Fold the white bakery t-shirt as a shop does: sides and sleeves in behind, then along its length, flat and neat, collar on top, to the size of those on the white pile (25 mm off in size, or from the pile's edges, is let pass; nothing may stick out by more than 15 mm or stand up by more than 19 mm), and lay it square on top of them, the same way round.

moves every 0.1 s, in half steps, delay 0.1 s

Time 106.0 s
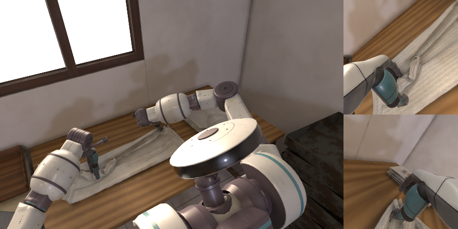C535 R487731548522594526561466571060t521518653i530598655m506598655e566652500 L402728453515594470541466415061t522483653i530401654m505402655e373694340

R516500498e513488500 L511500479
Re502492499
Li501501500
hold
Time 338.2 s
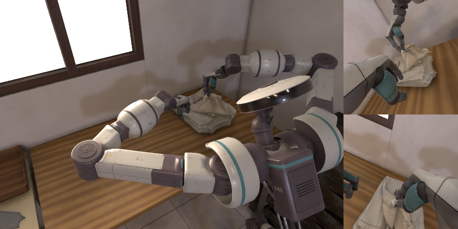C535 R551689566483598492449498586000t519548653i531562655m506564654e690637539 L512700531512597523460526412040t521472653i530412655m506412654e423661407

R487506458506502498500 L465488481492482503500
R489510457506500498500 L465488481493482505500
R488514455506500500500 L468490482493484505500
R488518455508502497500 L470490483492484503500
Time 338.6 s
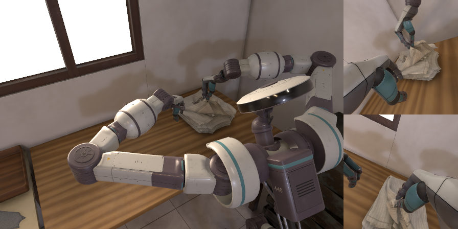C535 R548690557484599496450495586000t519548653i531562655m506564654e687636540 L504697527507598519472520406040t521472653i530412655m506412654e422659401

R486520456508502497500e473488508 L473490484492486503500
R486522456506502498500e473488508 L474492486493488505500
R489524459506502498500e471494508 L479492489495490504500
R490528461508502497500e470498511 L484494491496490501500
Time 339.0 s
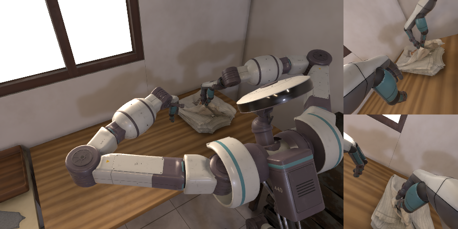C535 R546694549485599502451491587000t519548653i531562655m506564654e682634541 L499696524504599515480516403040t521473653i530412655m506412654e422658399

R490530465508502497500e466502512 L490498495
R488530468508502497500e469502513
R489532470506500498500e468502512
R492534473506500498500e470504511
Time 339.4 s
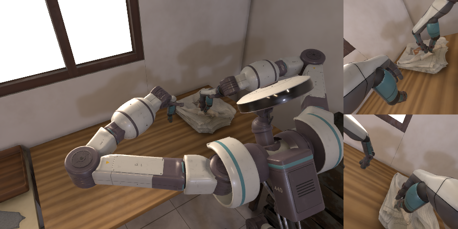C535 R543701541487599508452487587000t519548653i531562655m506564654e674634544 L496695522503599514485514402040t521473653i530412655m506412654e422658398

R493534475506502500500e470504511
R494534479506502500500
R493532481506502498500 L500498500
R495532487506502498500
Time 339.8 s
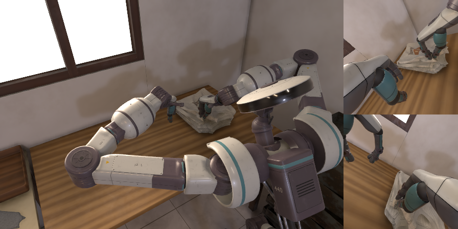C535 R542708536487598512453483587000t519548653i531562655m506564654e669636546 L496695522503599514484514402040t521473653i530412655m506412654e422658398

R496530489506502498500
R497528491506502498500
R497524492506500498500
R498524494504500499500e481508505
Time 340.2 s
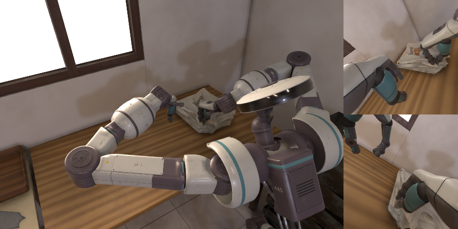C535 R541715534489598517454480586000t519548653i531563655m506564654e662639549 L496695522503599514484514402040t521473653i530412655m506412654e422658398

R499522496504502499500e483506506
R499518498e484508504
R499512498502500499500e492506503
R500504500e496500499
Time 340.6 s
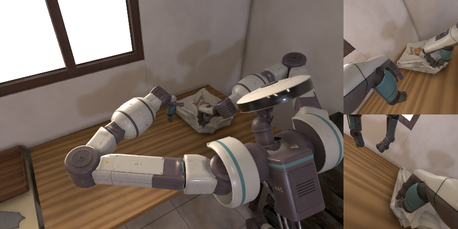C535 R541719533490598519454478586000t519548653i531563655m506564654e659641549 L496695522503599514484514402040t521473653i530412655m506412654e422658398

hold
hold
hold
hold
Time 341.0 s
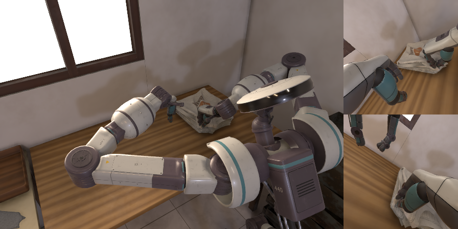C535 R541719533490598520454478586000t519548653i531563655m506564654e659640549 L496695522503599514484514402040t521473653i530412655m506412654e422658398

hold
R500498500t506528488i498482491m500492495
R500494500t504511495i499498497m500504498
R499490503t503489500i500517500m500513499
R499490503t503479501i500523500m500520500
R498492501t503476502i500524500m500519501
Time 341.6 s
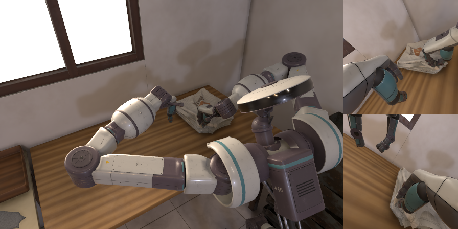C535 R541718533490598520454478586005t520546651i530571654m506572653e659640549 L496695522503599514484514402040t521473653i530412655m506412654e422658398

R500492500t501485501i500514500m500514502
Rt500496500i500504500m500506501
hold
hold
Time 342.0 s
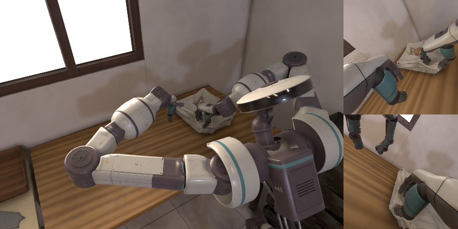C535 R541717533490598520454478586041t522527653i530589654m506589654e659639549 L496695522503599514484514402040t521473653i530412655m506412654e422658398

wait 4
R498498501
R500490500498498501500
R501480502497496499500
R503474503497496497500e518476491
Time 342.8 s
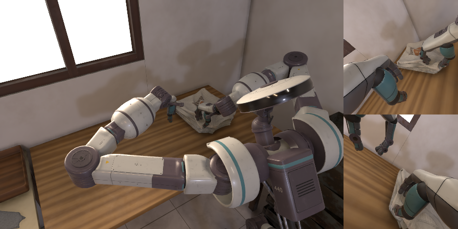C535 R540714534490598518453479586040t521528653i530588654m506589654e661638548 L496695522503599514484514402040t521473653i530412655m506412654e422658398

R504472505495496498500
R506470506495494498500
R508468510494494496500
R511468513492494496500
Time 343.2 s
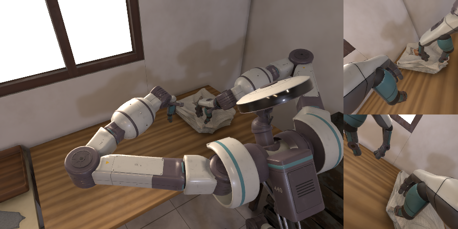C535 R542708535492599514449483584040t521528653i530588654m506589654e666634546 L496695522503599514484514402040t521473653i530412655m506412654e422658398

R514468516492492496500
R518468519492492496500e545486484
R521468522492492496500e544486482
R526470525492492496500e551492482
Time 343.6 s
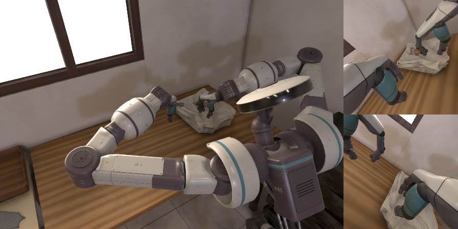C535 R546701539494599508444490582040t521528653i530588654m506589654e675631543 L496695522503599514484514402040t521473653i530412655m506412654e422658398

R530472530492492496500
R533474533490492495500
R536476536490492495500e550522486
R540478541492490495500e553536489 L506498504496498501500
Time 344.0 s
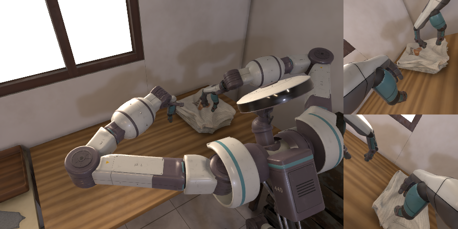C535 R553695545497600501438497579040t521528653i530588654m506589654e686633539 L496695522503599514484514402040t521473653i530412655m506412654e422658398

R545482543492490495500e550532486 L512498509494494500500
R549482546490492495500e551520482 L518496515491494499500
R549486546490492495500e546516481 L521496516490492497500
R549486548492490496500e540516481 L521494516489490498500
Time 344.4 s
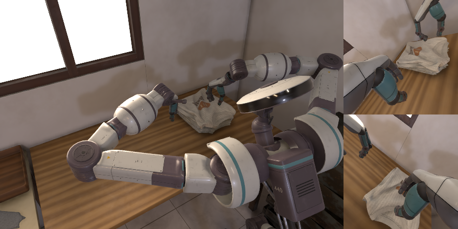C535 R562692553500600495434504575040t521528653i530588654m506589654e695638537 L499694524503600509488509401040t521473653i530412655m506412654e423656403

R552490549492490496500e537512480 L523494517489490498500
R553492551492492495500 L526494520488490496500
R553494551492492495500 L527494522486490497500
R552496549492492495500 L527494522486490497500
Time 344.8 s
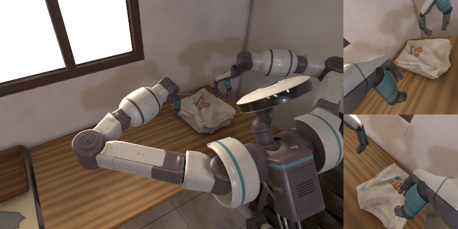C535 R575690565505599488428512568040t521528653i530588654m506589654e705642532 L505693528506600499497499400040t521473653i530412655m506412654e425652417

R554498549492494496500 L527494522486490497500e515474554
R551498545492494496500 L528492519486490497500
R550498544494492496500 L526492520487488498500
R545502543494492496500 L524494519487488498500
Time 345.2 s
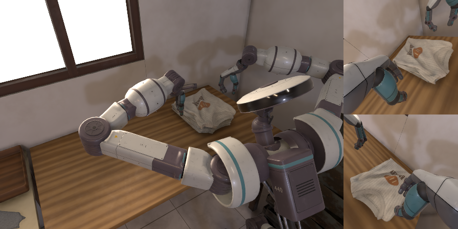C535 R586689575508598483425517564040t521528653i530588654m506589654e709645530 L511692532509599489505488401040t521473653i530412655m506412654e429647429

R542502540494494496500e507504495 L524496519487490498500
R539502537494496496500e505500496 L521496518489492498500
R538500533495496498500e507502495 L520494514490494497500
R534502528497494497500 L517494511493494498500
